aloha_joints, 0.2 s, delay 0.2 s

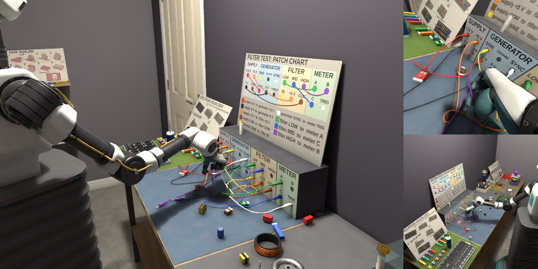R joints 38 1 63 19 -63 -1, 645 -169 65, -1 29 -96, 100 7 1, 11, tips 18 29 107, 18 65 108, 7 44 74, -10 41 64, -22 39 59. Torso joints 446. Base. Camera -237 -976 637, 69 66 -32, 68 -73 -3
[0.656, 0.010, 1.095, 0.323, -1.104, -0.024, 0.11, 0.018, 0.029, 0.107, 0.018, 0.065, 0.108, 0.007, 0.044, 0.074, -0.010, 0.041, 0.064, -0.022, 0.039, 0.059, 0.446, 0.000, 0.000, 0.000]

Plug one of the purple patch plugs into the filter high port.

[0.639, 0.021, 1.140, 0.350, -1.134, -0.047, 0.11, 0.018, 0.028, 0.107, 0.018, 0.065, 0.108, 0.007, 0.044, 0.074, -0.010, 0.040, 0.065, -0.021, 0.039, 0.059, 0.446, 0.000, 0.000, 0.000]
